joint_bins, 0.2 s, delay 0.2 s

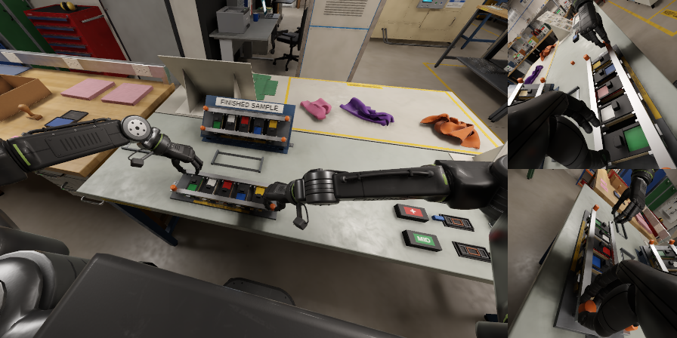R joints 90 33 -114 125 52 -38 37, 370 13 930, 0 0 -100, 33 95 0, 9, tips 12 27 104, 21 47 105, 4 49 104, -9 36 47, -18 35 42. L joints 93 82 -110 109 118 -50 -60, 424 310 962, 1 0 -100, -32 95 0, 30, tips 12 -18 104, 20 -60 105, 5 -61 105, -9 -34 55, -18 -33 50. Torso joints 765. Base. Camera 124 17 1429, 60 14 -79, 22 -97 0

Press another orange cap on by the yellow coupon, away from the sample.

130 128 128 129 129 128 129 0 128 128 128 128 128 128 128 128 128 128 128 128 128 128 128 128 129 128 129 128 128 128 93 128 128 128 128 128 128 128 128 128 128 128 128 128 128 128 128 128 128 128
